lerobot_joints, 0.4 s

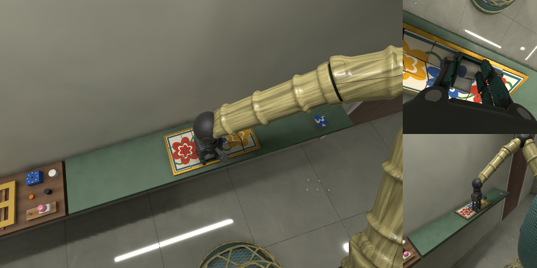R joints 142 22 38 123 126 49 64, 587 -68 35, 1 0 -100, -1 100 0, 41. Torso joints 504. Base. Camera 320 42 856, 39 -13 -91, -39 -92 -4
{"j1.pos": 142.3, "j2.pos": 21.9, "j3.pos": 37.8, "j4.pos": 123.0, "j5.pos": 126.3, "j6.pos": 48.9, "j7.pos": 63.5, "grip.pos": 37, "t1.pos": 504.4, "forward.pos": 0.0, "left.pos": 0.0, "turn_left.pos": 0.0}

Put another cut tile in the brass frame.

{"j1.pos": 142.3, "j2.pos": 21.9, "j3.pos": 37.7, "j4.pos": 123.1, "j5.pos": 126.1, "j6.pos": 48.6, "j7.pos": 63.7, "grip.pos": 49, "t1.pos": 504.4, "forward.pos": 0.0, "left.pos": 0.1, "turn_left.pos": 0.0}
